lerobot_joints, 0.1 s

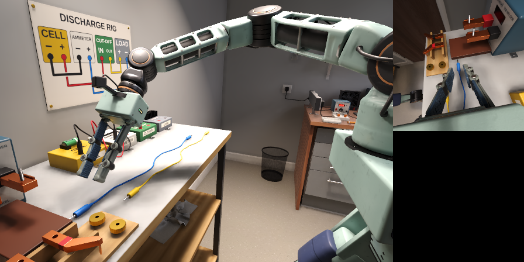R joints -132 -73 -110 92 -32 47 105, 585 124 79, 6 65 -75, 100 -1 7, 30. Torso joints 352. Base. Camera 251 452 298, 30 -91 -30, -95 -32 2
{"j1.pos": -131.9, "j2.pos": -73.1, "j3.pos": -110.2, "j4.pos": 92.2, "j5.pos": -32.1, "j6.pos": 47.1, "j7.pos": 104.8, "grip.pos": 22, "t1.pos": 352.1, "forward.pos": 0.0, "left.pos": 0.0, "turn_left.pos": 0.0}

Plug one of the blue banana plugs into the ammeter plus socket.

{"j1.pos": -133.3, "j2.pos": -74.4, "j3.pos": -114.3, "j4.pos": 92.1, "j5.pos": -25.4, "j6.pos": 42.9, "j7.pos": 103.4, "grip.pos": 22, "t1.pos": 351.9, "forward.pos": 0.1, "left.pos": 0.0, "turn_left.pos": 0.0}
